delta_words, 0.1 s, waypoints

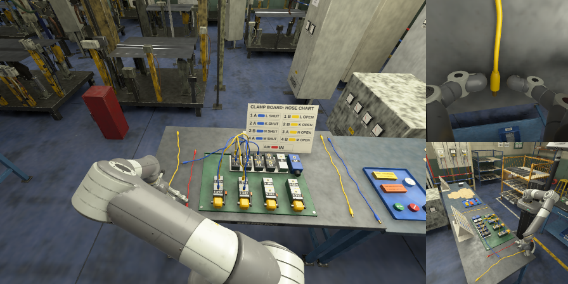R -260 898 454, 5 100 -6, 97 -6 -23, 27, tips 0 -26 158, 30 126 156, 0 25 160, -30 122 159. Base. Head -13 45. Camera 904, 0 71 70, 100 0 0

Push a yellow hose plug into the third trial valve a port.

R right 0 tipaway 0 close 1t500500500i500498502m500500500r500503497 B500500500
